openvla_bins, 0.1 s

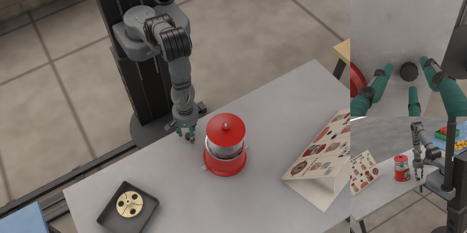R 58 77 1475, 11 53 84, -99 -5 15, 56. Base. Camera 1305, -11 -54 -83

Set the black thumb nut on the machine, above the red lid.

128 128 130 128 128 128 111 128 128 128
